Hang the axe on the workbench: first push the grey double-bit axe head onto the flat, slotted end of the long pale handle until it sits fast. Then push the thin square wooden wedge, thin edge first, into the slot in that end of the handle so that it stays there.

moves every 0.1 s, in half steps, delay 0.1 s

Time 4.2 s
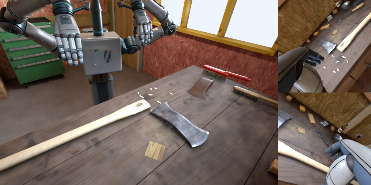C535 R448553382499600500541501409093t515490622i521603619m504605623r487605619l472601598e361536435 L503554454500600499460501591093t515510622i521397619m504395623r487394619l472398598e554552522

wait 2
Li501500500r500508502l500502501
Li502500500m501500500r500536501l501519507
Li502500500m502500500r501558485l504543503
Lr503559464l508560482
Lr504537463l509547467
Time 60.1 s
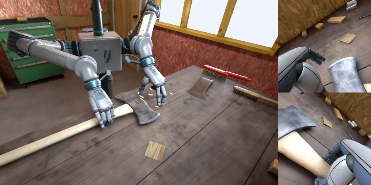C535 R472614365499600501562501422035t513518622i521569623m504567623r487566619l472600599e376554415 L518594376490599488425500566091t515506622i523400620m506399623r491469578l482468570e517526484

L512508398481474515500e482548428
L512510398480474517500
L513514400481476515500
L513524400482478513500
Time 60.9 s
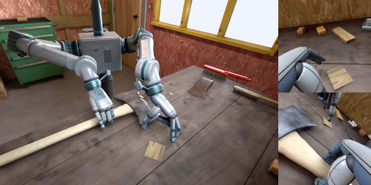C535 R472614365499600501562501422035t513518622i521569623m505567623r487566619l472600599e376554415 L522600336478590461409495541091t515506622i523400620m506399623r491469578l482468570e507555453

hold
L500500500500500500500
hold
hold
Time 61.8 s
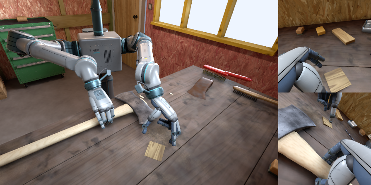C535 R472614365499600501562501421035t512518622i521569623m505567623r488567619l472600599e376554415 L522600334478589460408495540079t515508622i519398620m505429619r491469578l482468570e506560451

Lt500502500
Lm501511486
Lm501504493
hold
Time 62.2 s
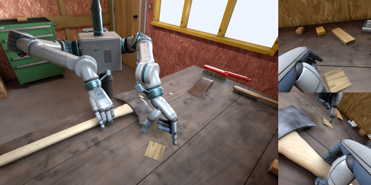C535 R472614365499600501562501421035t512518622i521569623m505567623r488567619l472600599e376554415 L522600334478589460408495540065t515510622i516397619m506462591r491469578l482468570e506560451

L500502498t500492500i499507502
L497508497498498500500t500488500i499511503
L495512497496498501500i499510503
L495514495496498501500t500492499i500507500
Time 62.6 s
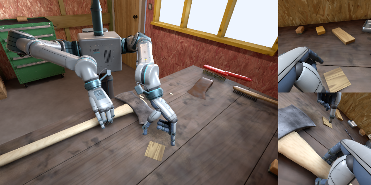C535 R473614365499600501562501421035t512518622i521569623m505567623r488567619l472600599e376554415 L522601333478589459408495539051t515501622i515405621m507464587r491469578l482468570e506560451

Rt499542483r501494498 L495514495496498501500t500496500i500504500
L493516496496498501500t500497498i500503498
L493516496496498501500t500495499i500505500m500500499
L495516497t500501500i500500499
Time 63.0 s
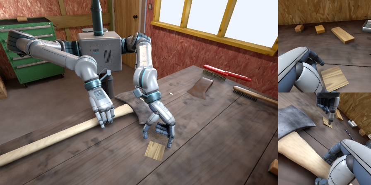C535 R473614365499600501562501421035t512518622i521569623m505567623r488567619l472600599e376554415 L521605332478587456408496538042t515495621i515411621m507464587r491469578l482468570e505560451

R498498499 L498514499498500500500t500501499i500499499
L498514499t500495500i500505500r500500499l501500500
L498514500t500501500i500499499l500500501
L498512500t499501498i500498499
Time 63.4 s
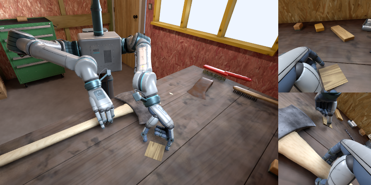C535 R473614365499600501562501421035t512518622i521569623m505567623r488567619l472600599e376554415 L520608332478586455408496538037t515492621i515414620m507464586r491469578l482468570e505560450

L500508500t499502498
hold
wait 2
L498502500
L498504500
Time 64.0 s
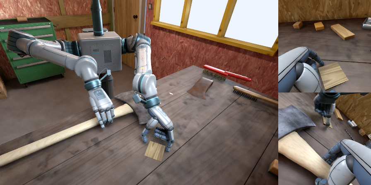C535 R473614365499600501562501421035t512518622i521569623m505567623r488567619l472600599e376554415 L520609332478586455408496538041t514494619i515411619m507464586r491469578l481468570e505560450

hold
hold
L500512500t501496493i500505493
L500518500
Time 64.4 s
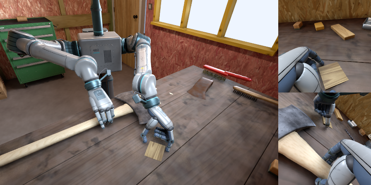C535 R473614365500600501562501421035t512518622i521569623m505567623r488567619l472600599e376554415 L520610332478586455408496538041t514493619i515411619m507464586r491469578l481468570e505560450

L498518500t500495492i499506493
L496514501t501494493i500507493
Lt501494495i500507493
Lt501494496i500506495
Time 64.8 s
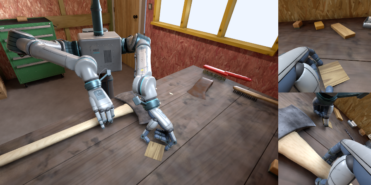C535 R473614365499600501562501421035t512518622i521569623m505567623r488567619l472600599e376554415 L521612332478586455408497538030t516486609i516418609m507464586r491469578l481468570e505561450

Lt499499500i499502501l501500500
Lt498497501i500506502m500501497r500501497l501500498
Rt498541483i499475493 Lt499497500m500502496r500501496l502501496
Lt500495498i501507498m500502496r500501496
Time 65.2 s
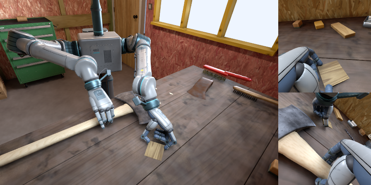C535 R473614365499600501562501421035t512518622i521569623m505567623r488567619l472600599e376554415 L521612332478586455408496538028t516485608i515419608m507464585r491469577l482468569e505561450

L498500499t500494498i501506498m500502496r500501496l502500496
L498492499m500502496r500501496l502500496
L500484498m500501496r500501496l501500496
L500482498i500504499m500501496r500501496l501501496
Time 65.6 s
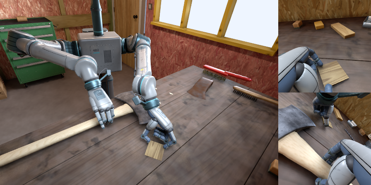C535 R473614365500600501562501421035t511518622i522569623m505567623r488567619l472600599e376554415 L520611332478587455408496538025t516484607i516421607m507467580r491470573l483469563e505561450

L500480500m500501496r500501496l500500497
L500482500m500501496r500501496
L500488500i501505498m500500497r500500496
hold
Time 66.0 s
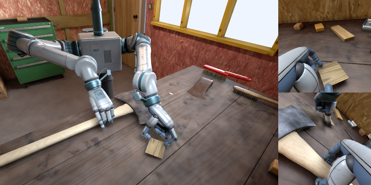C535 R473614365500600501562501421035t511518622i522569623m505567623r488567619l472600599e376554415 L521607332478586455408496538024t516484607i516421607m507468575r492472568l483469559e505560450

hold
hold
L498484509t501491498i501509498m500499500r500499498l501500501e510484508
L499468521502502500500t501487497i502513496
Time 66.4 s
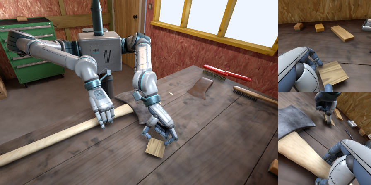C535 R473614365500600501562501421035t511518622i522569623m505567623r488567619l472600599e376554415 L520606333478587455408496538024t516484607i516421606m507468574r492471567l483469559e506559451

Rm500490497 L500456543505508495500t501486497i502514496
L499458564510514489500t501485496i502515495
L499466579512518489500r500500498
L499480587514520488500t501484495i503516494m500500499r500500497
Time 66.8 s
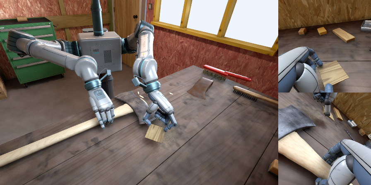C535 R473614365500600501562501421035t511518622i521570623m504567623r488567619l472600599e376554415 L521598343479590460410499544024t516483608i516421606m507467574r492471567l483469559e509547458

L499488591513522486500t501483495i503517494l501500500e530436571
L498492591513522486500e529446569
L498494591515520486500t500482494i502518493m500501498r500500497e523454569
L500494593515520486500
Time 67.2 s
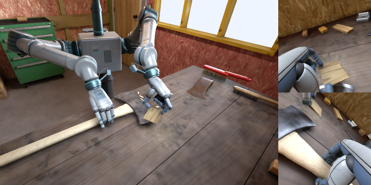C535 R473614365500600501562501421035t511518622i521570623m504567623r488567619l472600599e376554415 L521596366485595474419503558024t516483608i517421606m507467572r492471566l483469558e515529477

L499494591515520486500t501481493i503519492m500500498l500500499
L499496591515520486500
L500498584515522486500e524482566
L501502578515522486500e527490559
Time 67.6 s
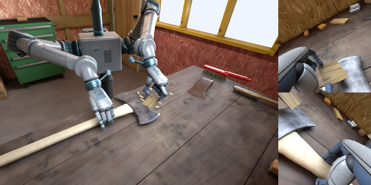C535 R473614365500600501562501421035t511518622i521570623m504567623r488567619l472600599e376554415 L522596384491598484427505569023t517483608i517420606m507467570r492471565l483469557e517524489

L501508570517524484500e522494548
L500512558519524483500
L500516541515520486500
L498520525510514491500
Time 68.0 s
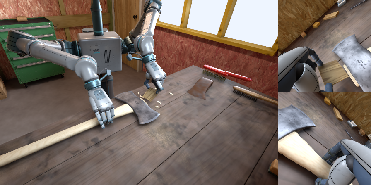C535 R473614365500600501562501421035t511518622i521570623m504567623r488567619l472600599e376554415 L522598398501600496441503580023t517482608i517420606m507467570r492471565l483469557e522522500

L498520511
L500514498504502499500
L499508496
L498502499500500500500
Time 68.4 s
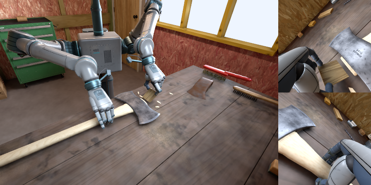C535 R473614365500600501562501421035t511518622i521569623m504567623r488567619l472600599e376554415 L522602400504600501445501583023t517482608i517420606m507467570r492471565l483469557e522522500

Lt499482493m500500499r499500498
hold
L500500498499500502500
L500504498493502512500
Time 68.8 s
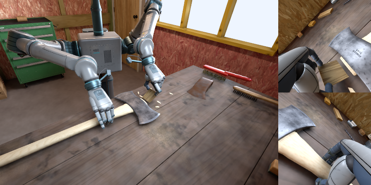C535 R473614365500600501562501421035t511518622i521570623m504567623r488567619l472600599e376554415 L522602400503600500445502583023t516482608i517420606m507467570r492471564l483469556e523522500

L502510500487502524500
L502514501487504530500e558530527
L502514501486504528500e558534525
L500510498490502517500
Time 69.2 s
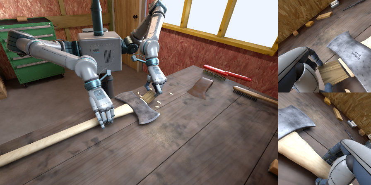C535 R473614365500600501562501421035t511518622i521569623m504567623r488567619l472600599e376554415 L522605400484598491447499585023t516482608i517420606m507467570r492471564l483469556e533528505

L493504496
L490500494500500502500
L493500496
Rt499541483r500495499
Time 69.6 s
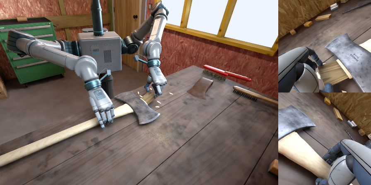C535 R473614365500600501562501421035t511518622i521570623m504567623r488567619l472600599e376554415 L521605399481598489447499585023t516482608i516420606m507467570r492471564l483469556e534528505

L498504499
L498504499
L496504499
Rr500494498 L495504497
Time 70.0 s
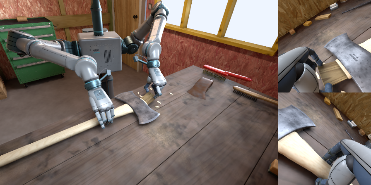C535 R473614365500600501562501421035t511518622i521570623m504567623r488567620l472600599e376554415 L521606399481598489447499585023t516482608i517420606m507467570r492471564l483469556e534528505

L495506497498500500500
L498508499492500510500
L500510500484502520500
L500512502481502525500
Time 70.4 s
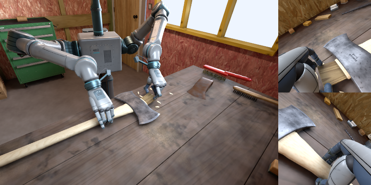C535 R472614365500600501562501421035t511518622i521570623m504567623r487567619l472600599e376554415 L520607399476596486447499585023t515482608i516420606m507467570r492471564l483469556e535529505

L500512502481500523500e535530524
L500512500481500523500e532528521
L498512499483500523500e522522515
L495508497488498517500e507508504
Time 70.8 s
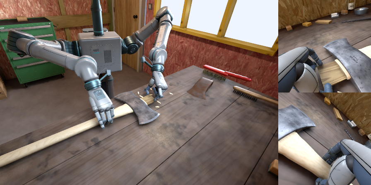C535 R472614365500600501562501421035t511518622i521570623m504567623r487567619l472600599e375554415 L520610399459587473448502585023t515482608i516420606m507467570r492471564l483469556e542535510

L493502496494496508500e496496499
L491498496
hold
L495498497500500500500
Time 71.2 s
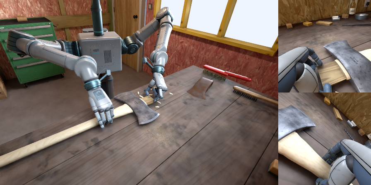C535 R472614364500600501562501421035t510518622i521570623m504568623r487567619l472600599e375554415 L520611398455583469446502584023t514482607i516419606m507467570r492471564l483469556e543536511

hold
hold
L498496499500502498500t502487496i502517495r500500499
L498494499501502496500t501495499i501506499
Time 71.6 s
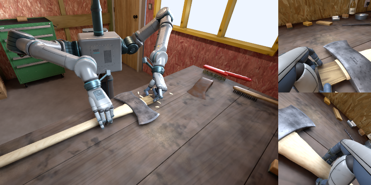C535 R472614364500600501562501421035t510518622i521570623m504568623r487567619l472600599e375554415 L520611398454583469446502584023t514482607i516419606m507467570r492471564l483469556e543536511

L500494500501502498500t500501501i500499502r499500500
L502496501501504498500t499504501i500496505r499500500
L507500504506500490500t498506503i499495508r500500499
L511502510512496483500t499508507i499495507m500499508r500499504l500500506
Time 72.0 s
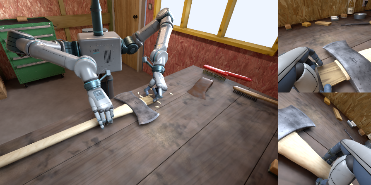C535 R472614364500600501562501421035t510518622i521570623m504567623r487567619l472600599e375554415 L520610399456585471448502585027t514484608i516417610m507467570r491471565l483469557e544537512

Rt501541483i499474492 L511504512517492477500t501506506i500498504m500499511r500499506l500500505
L514506513519490475500i500500501m500498511l500499509
L514504513517492477500t502501501m500497508r500500506l500500504
L511504512516492480500t501500500m500498506r500500505l500500506
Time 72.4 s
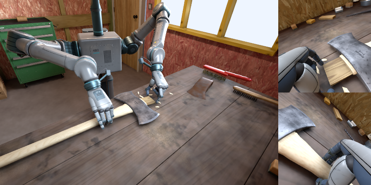C535 R472614364500600501562501421035t510518622i521569623m504567623r487567619l472600599e376554415 L523611401472594480443501582036t514491615i515414615m507466581r492470571l482469564e537530509

L506502507509496487500r500499504l500500505
Lr500499503l500499502
Lm500499501r500499502l500499502
Ll500499502
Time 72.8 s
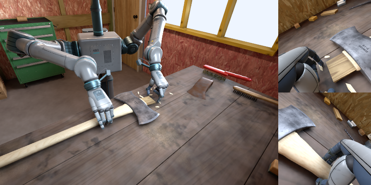C535 R472614364500600501562501421035t510518622i521569623m504567623r487567619l472600599e376554415 L525612403480597485441500581037t515491615i515414615m507464586r492470577l482469568e532526507

L500500500t500496495i500504494l500499503
R500498500 L499504502500498500500t502488490i502512490
L499506502t502488491i502512492
L499504502500498502500t502491494i502510495
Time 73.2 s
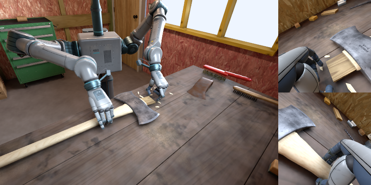C535 R472614364500600501562501421035t510518622i521569623m504567623r487567619l472600599e376554415 L525612403480597484440500580024t516483608i516422608m507463586r492469578l482468570e531526506

L498504500t501489498i501507499
L498504500500500500500t500495499i500505499
R500498498 L498504499t500497500i500505500
L498506499i500504500
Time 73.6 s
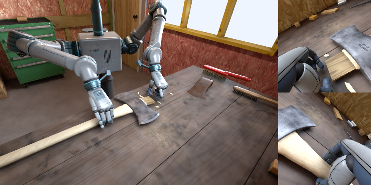C535 R472614364500600501562501421035t510518622i521569623m504567623r487567619l472600599e376554415 L524613403479597484440500580010t517473604i517431605m507463586r492469578l482468570e531526506

L498506499t500499500e505504497
L500506500t500497500e505504497
R500498500 L500508500t501497498i501504498m500501499l501500500
L498508499t500498500i500500499m499500500
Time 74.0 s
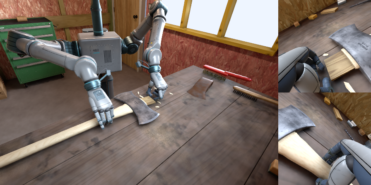C535 R472614364500600501562501421035t510518622i521569623m504567623r487567619l472600599e376554415 L524614403479597484440500580007t517471604i518435605m507463586r492469578l482468570e531526505

L496508499i500499500
Rt502542483r501495499 L495504497m500500501l500500501
R502498501 L493502496
L492500494t501501500
